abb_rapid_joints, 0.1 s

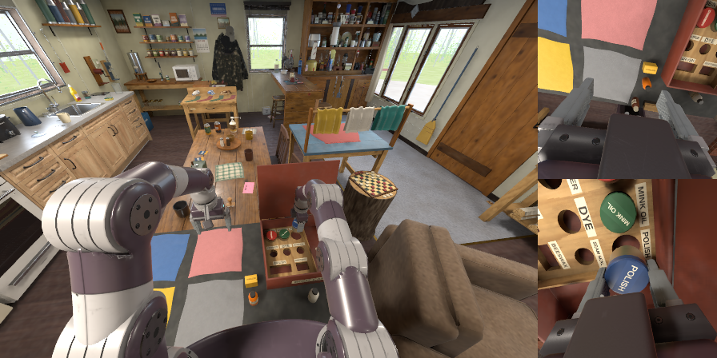R joints 5 69 -2 71 0 42 -95, 576 -237 120, 0 0 -100, 100 0 0, 56. L joints -9 18 4 106 0 52 9, 433 132 357, 0 0 -100, 0 -100 0, 94. Torso joints 810. Base. Camera 29 -12 896, 77 -10 -63, -13 -99 0
T_ROB_R: MoveAbsJ [5.3,68.9,-2.4,71.1,0.1,42.2,-95.1], vmax, fine, tool0;
T_ROB_R: g_MoveTo 55.6;
T_ROB_L: MoveAbsJ [-8.7,17.6,4.2,105.8,0.0,52.4,8.7], vmax, fine, tool0;
T_ROB_L: g_MoveTo 94.0;
Set_torso [809.6];
Set_base [0.0,0.0,0.0];

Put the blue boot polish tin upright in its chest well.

T_ROB_R: MoveAbsJ [5.4,69.5,-2.3,70.7,0.1,42.0,-95.2], vmax, fine, tool0;
T_ROB_R: g_MoveTo 50.9;
Set_base [-0.2,0.1,0.0];
